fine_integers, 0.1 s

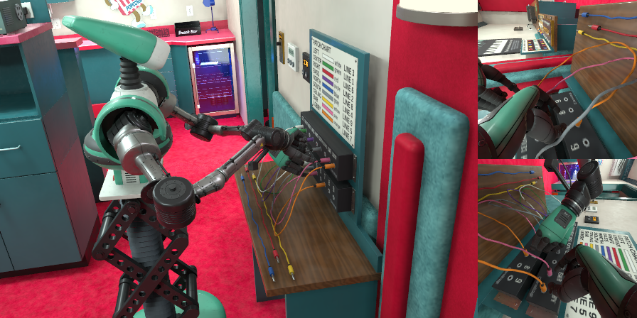R 541 -174 1079, 79 -1 -61, 1 100 1, 12, tips 15 28 124, 15 66 125, 7 44 74, -10 40 66, -21 39 60. L 541 -91 989, 80 0 -60, 0 100 -1, 12, tips 15 -28 124, 15 -66 125, 6 -43 74, -10 -40 66, -21 -40 59. Base. Camera 217 -1347 1638, 8 91 -41, 99 -13 -8
54106,-17366,107884,154,22241,-4,1205,1499,2776,12438,1495,6603,12524,659,4358,7421,-963,3986,6598,-2114,3891,5955,54120,-9142,98882,-82,22175,-30,1182,1496,-2780,12425,1493,-6612,12531,604,-4313,7396,-1024,-4003,6587,-2109,-3950,5934,0,0,0

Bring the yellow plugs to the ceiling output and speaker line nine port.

51672,-17557,107761,1171,22371,-463,1178,1486,2789,12437,1479,6566,12519,619,4312,7358,-966,4035,6607,-2084,3876,5962,50325,-8506,102087,-378,22176,112,1209,1528,-2782,12427,1454,-6591,12523,573,-4365,7347,-1031,-3992,6587,-2073,-3956,5939,-7,2,1
